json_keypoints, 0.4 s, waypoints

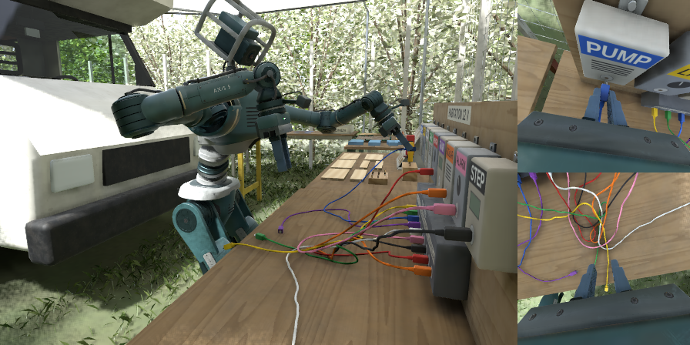R 327 -382 232, 21 1 -98, -1 -100 -1, 28. L 629 171 220, 63 -1 -78, -1 -100 0, 14. Base. Camera 550 -1180 368, -33 93 -18, 94 34 -2
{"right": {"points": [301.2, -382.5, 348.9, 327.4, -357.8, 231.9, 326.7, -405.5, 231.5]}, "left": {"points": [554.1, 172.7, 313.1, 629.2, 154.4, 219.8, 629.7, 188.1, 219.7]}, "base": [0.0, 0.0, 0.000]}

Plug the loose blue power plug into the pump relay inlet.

{"left": {"points": [566.2, 172.0, 308.4, 642.2, 160.8, 215.7, 642.6, 180.8, 215.7]}, "base": [0.1, 0.0, 0.000]}
